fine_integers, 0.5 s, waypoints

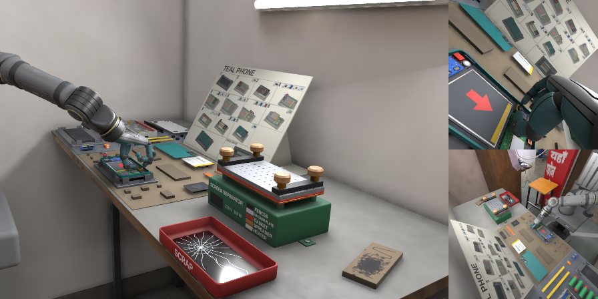R 469 -10 23, 14 -1 -99, 99 -7 14, 8, tips 14 24 91, 15 52 92, 6 37 59. Base. Camera 98 -946 353, 53 80 -26, 84 -54 4
46934,-969,2256,22207,20682,1488,813,1443,2385,9072,1476,5241,9203,575,3675,5866,0,0,0

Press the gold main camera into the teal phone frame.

46875,-1357,3064,22237,21606,541,793,1455,2414,9080,1423,5330,9206,575,3674,6123,-1,-14,0
